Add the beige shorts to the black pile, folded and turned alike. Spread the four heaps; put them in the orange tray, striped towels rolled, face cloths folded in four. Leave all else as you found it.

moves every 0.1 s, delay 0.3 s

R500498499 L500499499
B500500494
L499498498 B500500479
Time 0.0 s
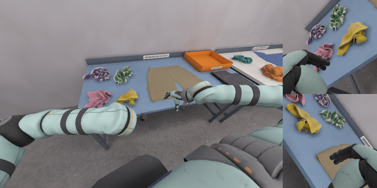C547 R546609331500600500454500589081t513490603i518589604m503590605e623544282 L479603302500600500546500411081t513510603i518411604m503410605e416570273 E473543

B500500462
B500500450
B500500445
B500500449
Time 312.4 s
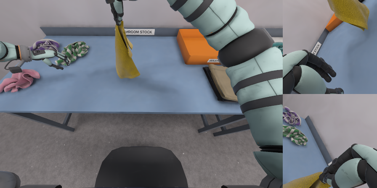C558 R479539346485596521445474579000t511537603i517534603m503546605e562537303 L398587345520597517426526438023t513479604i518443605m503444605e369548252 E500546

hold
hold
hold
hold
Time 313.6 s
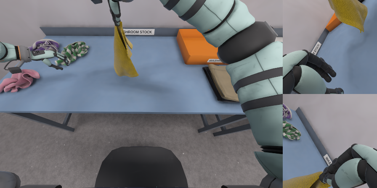C558 R478539345489597523459475588000t511537603i517534603m503546606e560533302 L398588345520597517426526438023t513479604i518443605m503444605e369549252 E500546

R501498496500512500500
R500498496499512499500
R500498496499512499500
R501498496500512500500
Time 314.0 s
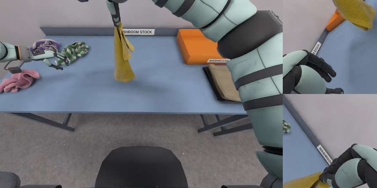C558 R478539344493597523477476594000t511537603i517534602m503546606e556529302 L398588345520597517426526438023t513479604i518443605m503444605e369549252 E500546

R501498497500513500500
R501498497499513500500
R500498496499512500500
R500498496500512500500m501483491
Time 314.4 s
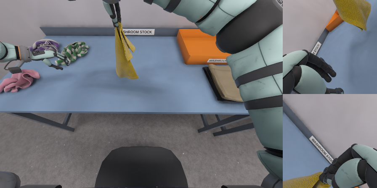C558 R478539343498597523495477597000t511537603i517534602m503546606e551524300 L398588345520597517426526438023t513479604i518443605m503444605e370549252 E500546

R501498496500512500500
R501498496499512500500
R500498496499512500500m501483491
R501498497500512500500
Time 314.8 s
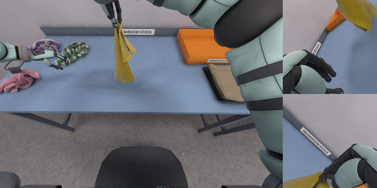C558 R478539342503598522514478596000t511537603i517534602m503546606e546519298 L398588345520597517426526438023t513479604i518443605m503444605e369549252 E500546

R501498497500507500500
Ri497482488
Rt508534478
R502498499
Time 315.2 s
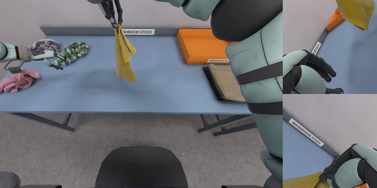C558 R477539341507598520532479592000t510537603i517534602m503546606e540514295 L398588345520597517426526438023t513479604i518443605m503444605e370549252 E500546

hold
hold
hold
hold
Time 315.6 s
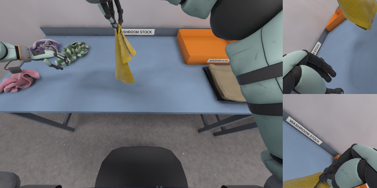C558 R477539341507598520533479592000t510537603i517534602m502546606e539514294 L398588345520597517426526438023t513479604i518443605m503444605e369549252 E500546

hold
hold
hold
hold
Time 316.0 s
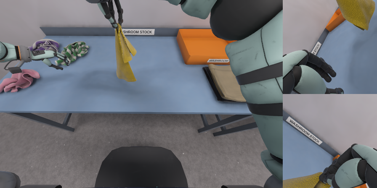C558 R477539341507598520533479592000t510537603i517534602m502546606e539514294 L398588345520596517426526438023t513479604i518443605m503444605e370549252 E500546

hold
hold
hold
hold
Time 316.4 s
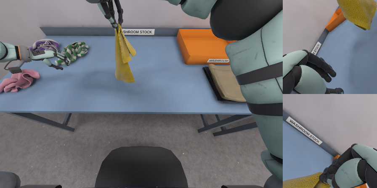C558 R477539341507598520533479592000t510537603i517534602m502546606e539514294 L398588345520597517426526438023t513479604i518443605m503444605e370549252 E500546

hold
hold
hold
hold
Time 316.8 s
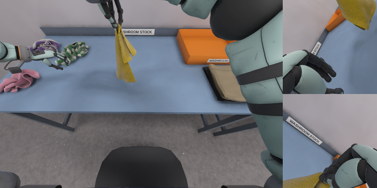C558 R477539341507598520533479592000t510537603i517534602m502546606e539514294 L398588345520597517426526438023t513479604i518443605m503444605e370549252 E500546

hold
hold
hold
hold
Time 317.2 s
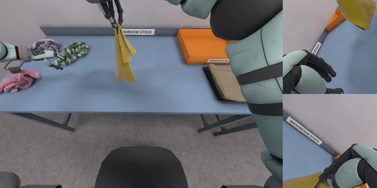C558 R477539341507598520533479592000t510537603i517534602m502546606e539514294 L398588345520597517426526438023t513479604i518443605m503444605e370549252 E500546

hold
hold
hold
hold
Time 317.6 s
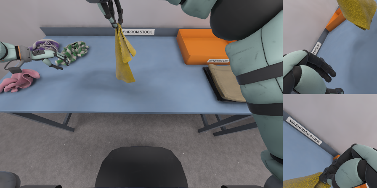C558 R477539341507598520533479592000t510537603i517534602m502546606e539514294 L398588345520597517426526438023t513479604i518443605m503444605e370549252 E500546

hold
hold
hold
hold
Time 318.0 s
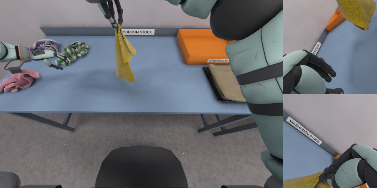C558 R477539341507598520533479592000t510537603i517534602m502546606e539514294 L398588345520597517426526438023t513479604i518443605m503444605e370549252 E500546

R501501491500499500500
R500504484500498500500
R500504482500498500500
R500503481500497500500
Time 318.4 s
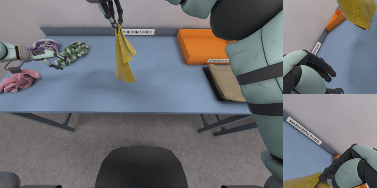C558 R477539341507598520533479592000t510537603i517534602m502546606e539514294 L398588345520597517426526438023t513479604i518443605m503444605e370549252 E500546

R500503482500497500500e504501501
R500504482499498500500
R500504482499497500500
R500504483e502491496
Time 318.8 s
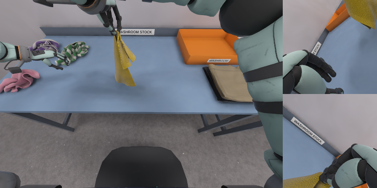C558 R477541333506598521529478593000t510537603i517534602m502546606e542512294 L398588345520596517426526438023t513479604i518443605m503444605e370549252 E500546

R502505490500499500500e502493497
R505505498
R506506502
R506507503
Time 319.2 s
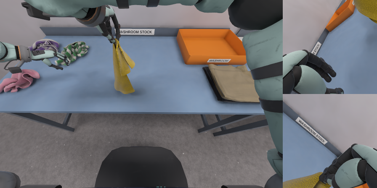C558 R476544327505598521526478594000t510537603i517534602m502546606e543509293 L398588345520596517426526438023t513479604i518443605m503444605e369549252 E500546

R506507503
R505506502
R505505502
R506506502
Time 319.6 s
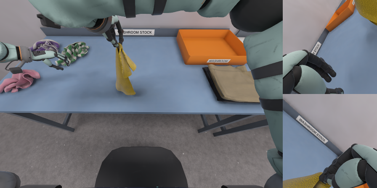C558 R478548328505598520525479594000t510537603i517534602m502546606e545510294 L398588345520597517426526438023t513479604i518443605m503444605e370549252 E500546

R506506502
R506506502
R508508504500499500500
R511510505
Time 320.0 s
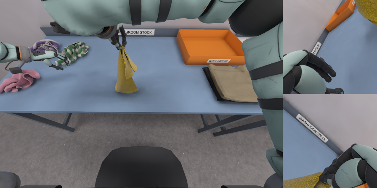C558 R480551330506598520525479594000t510537603i517534602m502546606e547512295 L398588345520596517426526438023t513479604i518443605m503444605e370549252 E500546

R512510506500499500500
R511510506501498500500
R511510506
R512510506500499500500e511519507
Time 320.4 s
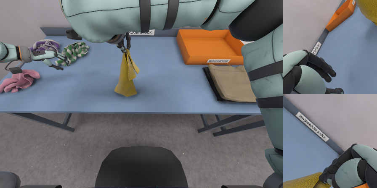C558 R484556332505598520524479595000t510537603i517534602m502546606e551516297 L398588345520596517426526438023t513479604i518443605m503444605e370549252 E500546

R512510506500498500500e512518506
R512510507e510516505
R512510507501499500500e510515504
R511511506501499500500
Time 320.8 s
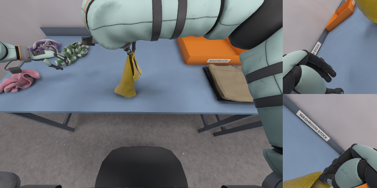C558 R488561335505598521522478595000t510537603i517534602m502546606e556521300 L398588345520597517426526438023t513479604i518443605m503444605e369549252 E500546

R511509506501499500500
R512511506501498500500
R512511506
R512510506501499500500e511518502
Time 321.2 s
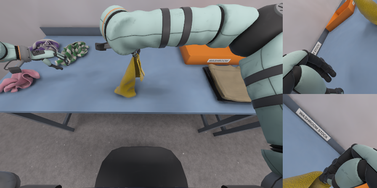C558 R493566339505597522520477595000t510537603i517534602m502546606e561527301 L398588345520596517426526438023t513479604i518443605m503444605e369549252 E500546

R511510506e510520502
R511510506500498500500
R511510506501497500500
R512510506501498500500
